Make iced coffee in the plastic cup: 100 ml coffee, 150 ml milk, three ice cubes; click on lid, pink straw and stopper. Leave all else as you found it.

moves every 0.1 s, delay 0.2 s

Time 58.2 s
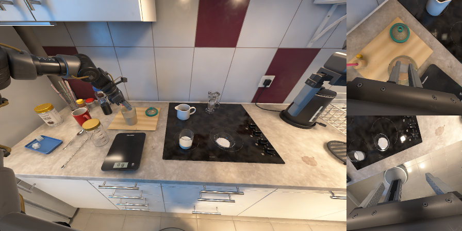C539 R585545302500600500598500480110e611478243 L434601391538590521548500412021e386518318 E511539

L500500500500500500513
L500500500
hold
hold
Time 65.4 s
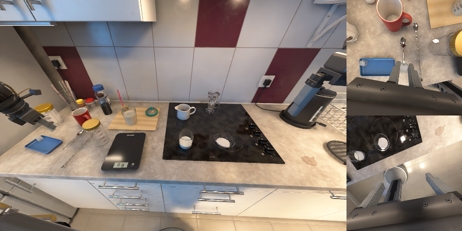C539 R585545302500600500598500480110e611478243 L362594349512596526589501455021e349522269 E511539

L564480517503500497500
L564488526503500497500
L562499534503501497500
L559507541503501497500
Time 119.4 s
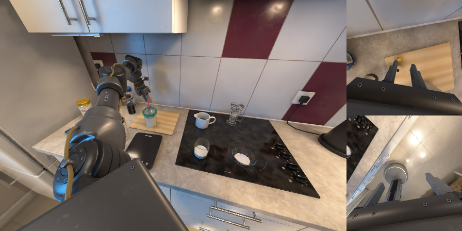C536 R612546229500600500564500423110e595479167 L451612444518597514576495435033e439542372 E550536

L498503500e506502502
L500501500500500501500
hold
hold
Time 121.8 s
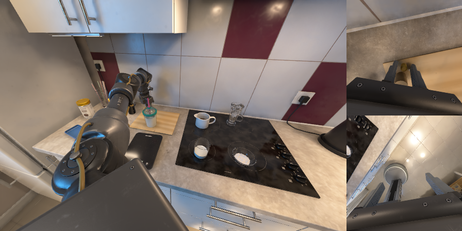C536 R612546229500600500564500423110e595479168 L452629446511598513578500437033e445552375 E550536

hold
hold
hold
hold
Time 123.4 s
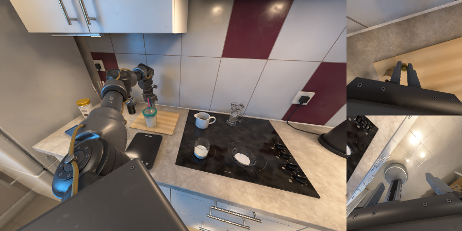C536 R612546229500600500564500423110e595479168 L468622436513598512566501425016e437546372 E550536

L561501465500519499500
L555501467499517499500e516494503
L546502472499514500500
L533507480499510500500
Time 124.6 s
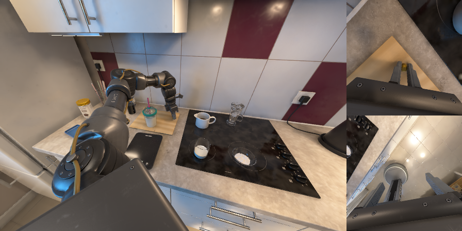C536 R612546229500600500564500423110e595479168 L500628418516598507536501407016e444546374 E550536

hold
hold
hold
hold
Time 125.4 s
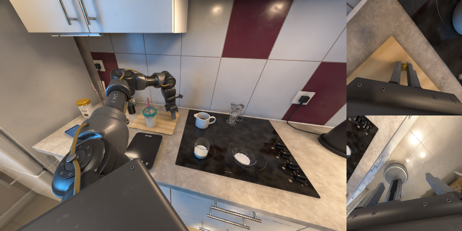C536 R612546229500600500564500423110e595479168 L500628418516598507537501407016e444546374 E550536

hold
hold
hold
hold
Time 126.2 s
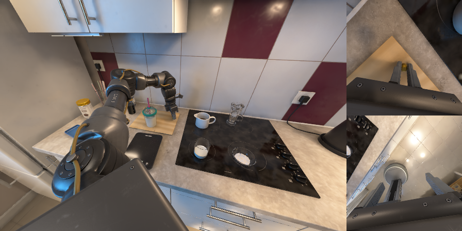C536 R612546229500600500564500423110e595479168 L500628418516598507537501407016e444546374 E550536

hold
hold
hold
hold
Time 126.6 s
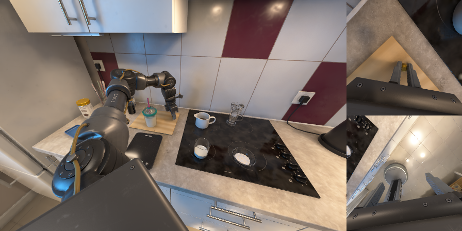C536 R612546229500600500564500423110e595479168 L500628418516598507537501407016e444546374 E550536

hold
hold
hold
hold
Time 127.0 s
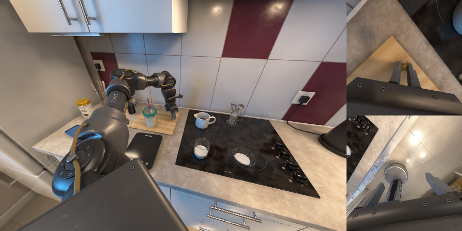C536 R612546229500600500564500423110e595479168 L500628418516598507537501407016e444546374 E550536

hold
hold
L500500500500500500518
hold
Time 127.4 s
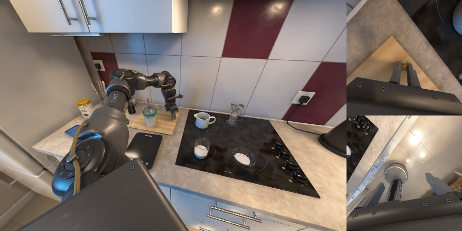C536 R612546229500600500564500423110e595479168 L500628418516598507537501407016e444546374 E550536

hold
hold
L500499499
L499493499
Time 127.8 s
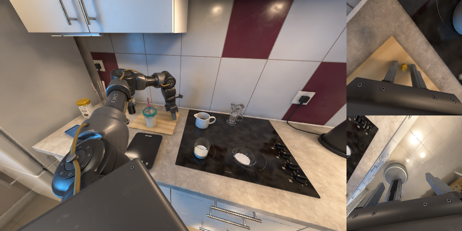C536 R612546229500600500564500423110e595479168 L500628418516598507537501407034e444547374 E550536

L498484499500499499500
L497474498505494497500
L497468495510487495500
L497464492517478492500
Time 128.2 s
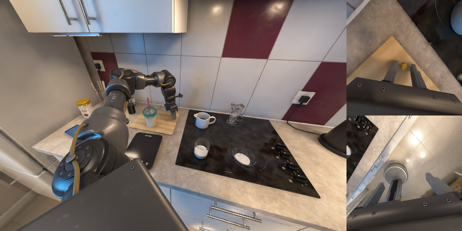C536 R612546229500600500564500423110e595479167 L500625417517598507537501407034e441545373 E550536

L497464489521472489500
L496473483523469486500
L496484477524469483500
L496502479523472480500
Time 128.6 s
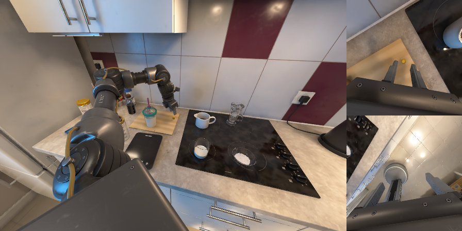C536 R612546229500600500564500423110e595479168 L499611414521591535564514424034e426546369 E550536

L498514487523475478500
L499522495519478479500e504513502
L500523500516483482500e510509505
L500519501512488486500e510507505
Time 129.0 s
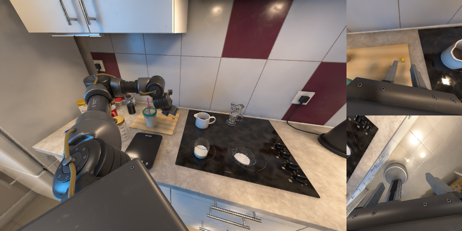C536 R612546230500600500564500423110e595479168 L497612408524568569590512458034e422551368 E550536

L499513501509491490500e509508504
L499507500506495494500
hold
hold
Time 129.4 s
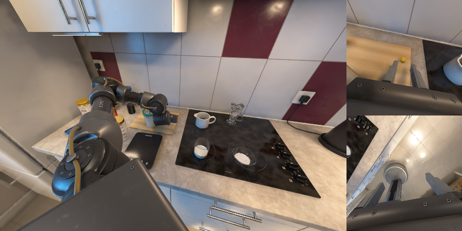C536 R612546229500600500564500423110e595479168 L497619408522552582597500474034e425554370 E550536

hold
hold
hold
L500500500
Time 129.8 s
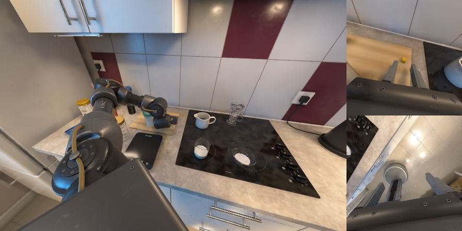C536 R612546229500600500564500423110e595479168 L497620408522551583597500474034e425555369 E550536

hold
hold
hold
hold
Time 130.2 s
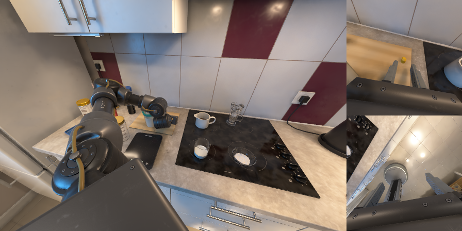C536 R612546229500600500564500423110e595479168 L497620408522551583597500474034e425555369 E550536

hold
hold
hold
hold
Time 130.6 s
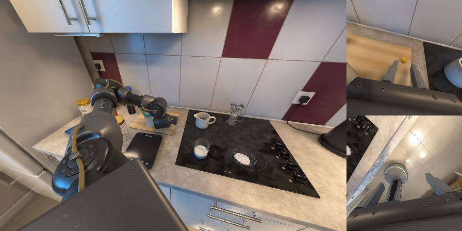C536 R612546229500600500564500423110e595479168 L497620408522552583597500474034e425555369 E550536

L502505508
L505510516
L506515524
L506515526500500500500
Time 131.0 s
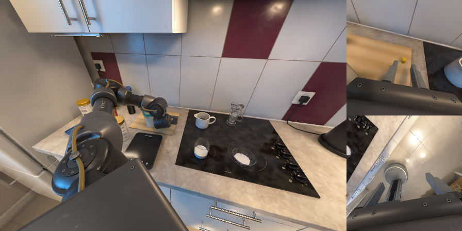C536 R612546230500600500564500423110e595479168 L498622411522552583597500474034e424556369 E550536

L505512522
L504507515
hold
hold
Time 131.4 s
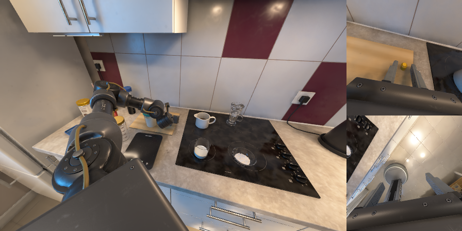C536 R612546229500600500564500423110e595479167 L500627419522552583597500475034e424558369 E550536

L500500500
hold
hold
hold
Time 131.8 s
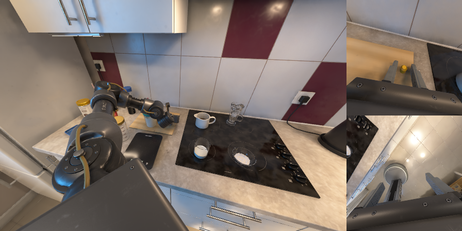C536 R612546229500600500564500423110e595479168 L500627420522552583597500474034e424558369 E550536

hold
hold
hold
hold
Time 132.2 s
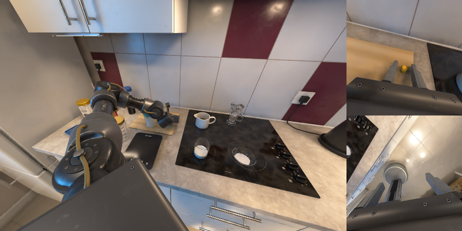C536 R612546229500600500564500423110e595479168 L500627420522552583597500474034e424558369 E550536

L500500500500500500474
hold
hold
hold
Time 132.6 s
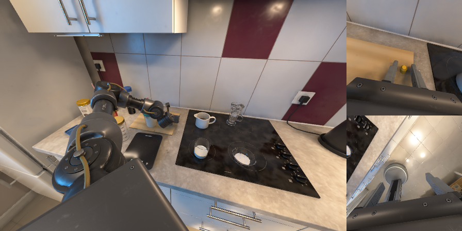C536 R612546229500600500564500423110e595479168 L500627420522552583597500474027e424558369 E550536

hold
hold
L500496500
L500489500
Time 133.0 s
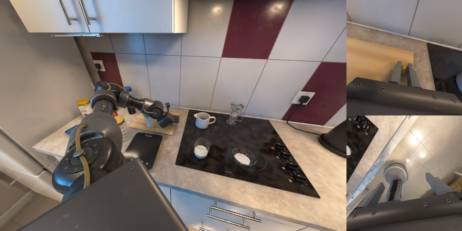C536 R612546229500600500564500423110e595479168 L500627420522552583597500474016e424558369 E550536

L499477499500501500500
L497462497500504500500
L494449496500508500500
L490440495500513500500
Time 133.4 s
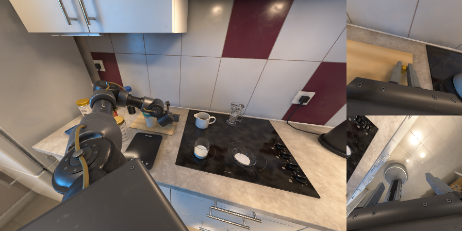C536 R612546229500600500564500423110e595479167 L500619419524552582596500472016e421556368 E550536

L488436494500516500500
L488434493500516500500
L487434493500516500500
L485436492500517500500
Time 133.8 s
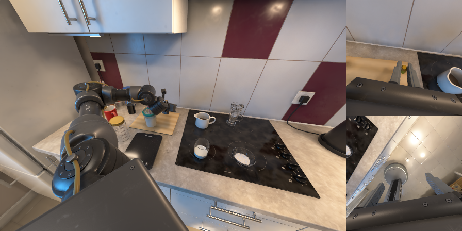C536 R612546229500600500564500423110e595479168 L496599417537552577590500457016e406557359 E550536

L478442489500518500500e478515481
L466452484500519500500e477524478
L455467481500519500500e475530474
L450483479500517499500e471527467
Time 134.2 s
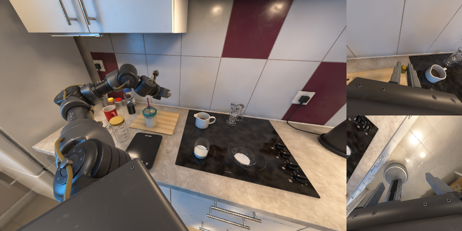C536 R612546229500600500564500423110e594479168 L489574414553552567578500438016e396561351 E550536

L450496480500515500500e470521463
L458502483500511500500e473509465
L470503488500508500500e480501473
L483508492500505500500e485499479
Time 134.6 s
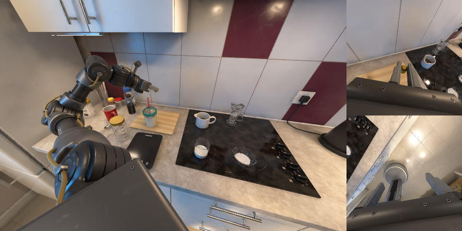C536 R612546229500600500564500423110e595479168 L469569405568551553562500421016e385570339 E550536

L492508497e491499487
L498507500e495497493
Le497497496
L500501500
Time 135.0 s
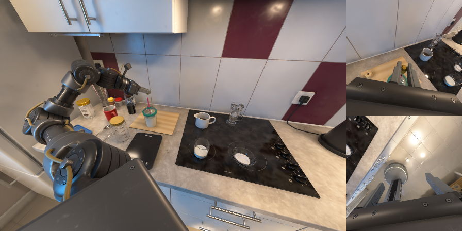C536 R612546229500600500564500423110e595479168 L464571403570551550558500419016e381570332 E550536

hold
hold
hold
hold
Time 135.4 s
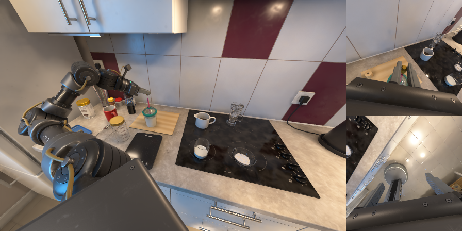C536 R612546229500600500564500423110e595480168 L464572403570551550558500419016e380569332 E550536

hold
L500506498
L499512497500501501500
L499515497
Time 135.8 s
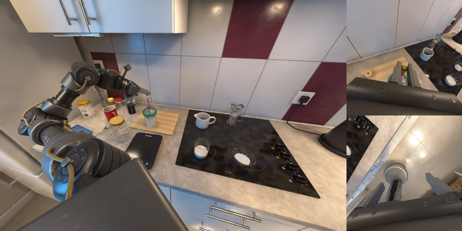C536 R612546229500600500564500423110e595480167 L464572403570551550558500419016e380570331 E550536

L499513499
L500512499
L500511500
L500512500
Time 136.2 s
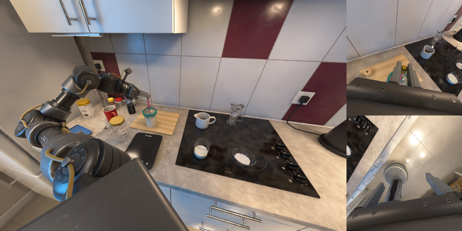C536 R612546229500600500564500423110e595480167 L463577403570552549557500418016e379571329 E550536

L500513500
L500517500
L500519500
L500520501
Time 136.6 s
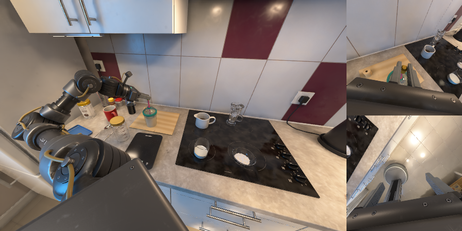C536 R612546230500600500564500423110e595480168 L463579403571550551558501418016e378573328 E550536

hold
L500512501
L500503501
L500499501e504495509
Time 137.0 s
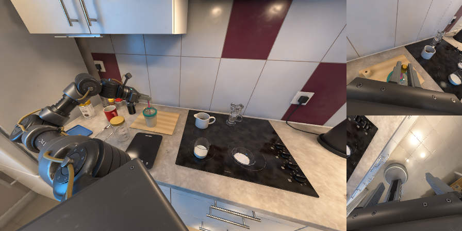C536 R612546230500600500564500423110e595480169 L463580403571548551558502418016e378573327 E550536

L500496501
L500495500
hold
hold
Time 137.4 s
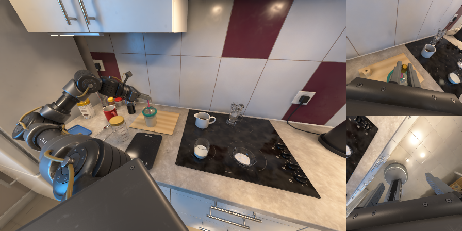C536 R612546229500600500564500423110e595479167 L463579402570552549557500418016e379571328 E550536

hold
hold
L500499500500500500510
L500500499
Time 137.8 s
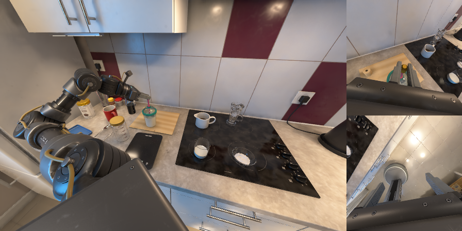C536 R612546229500600500564500423110e595479167 L463579403570552549557500418016e379571329 E550536

hold
L499500498
L494496496
L489492491
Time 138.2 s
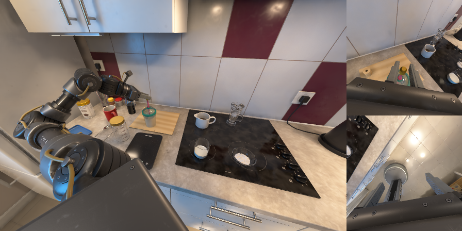C536 R612546230500600500564500423110e595479168 L463578403570552549557500418026e379571329 E550536

L484488479
L482485466
L484485452e483499464
L488487445e482499458
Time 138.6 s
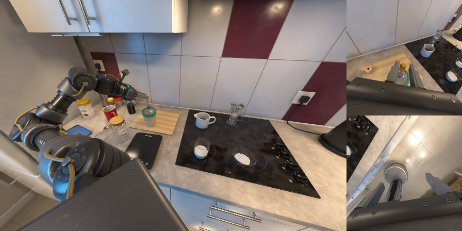C536 R612546229500600500564500423110e595479167 L458574395570552549558500418026e376572323 E550536

L492490447e483494457
L494492456e487494463
L497495469e491495472
L498497481
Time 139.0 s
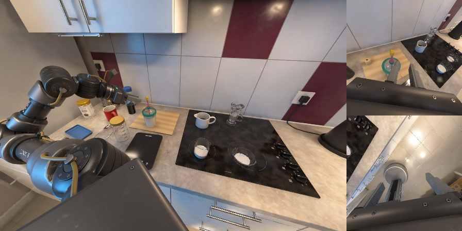C536 R612546230500600500564500423110e595479168 L454570378570552550558501418026e370570308 E550536

L500499492
L500500497
hold
hold
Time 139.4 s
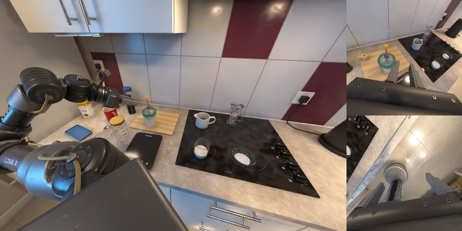C536 R612546229500600500564500423110e595479168 L453569371570552549558500418026e368570304 E550536

hold
hold
hold
hold
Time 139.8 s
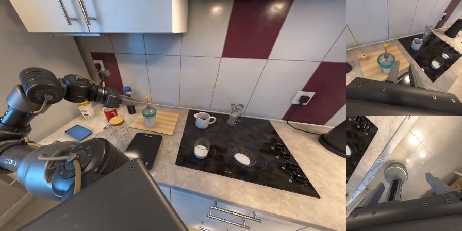C536 R612546229500600500564500423110e595479168 L453569371570552549557500418026e368570304 E550536

hold
hold
hold
hold
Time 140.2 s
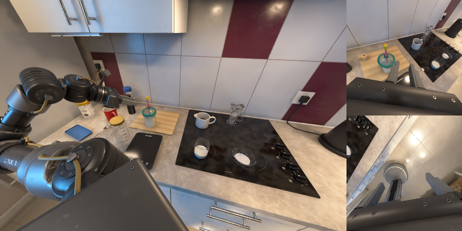C536 R612546229500600500564500423110e595479168 L453569371570552549557500418026e368570304 E550536

hold
hold
hold
hold
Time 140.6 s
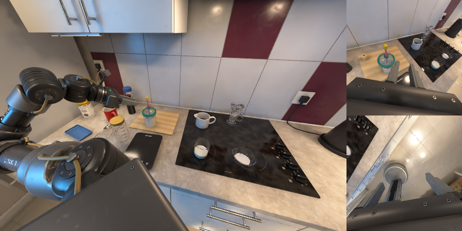C536 R612546229500600500564500423110e595479168 L453569371570552549557500418026e368570304 E550536

hold
hold
hold
hold
